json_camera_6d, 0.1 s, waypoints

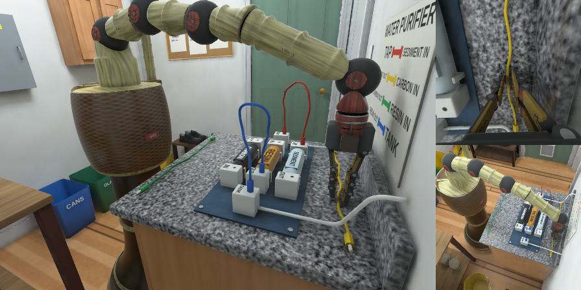R 311 118 567, 6 93 36, 90 10 -42, 16. Base. Camera 357, -6 -93 -36
{"arm": {"position": [0.311, 0.118, 0.567], "rotation": [0.431, -0.346, 0.833, 0.900, 0.103, -0.423], "gripper": 0.016}, "base": [0.000, 0.000, 0.000]}

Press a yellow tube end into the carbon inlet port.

{"arm": {"position": [0.312, 0.123, 0.569], "rotation": [0.431, -0.346, 0.833, 0.900, 0.103, -0.423], "gripper": 0.016}, "base": [0.000, 0.000, 0.000]}
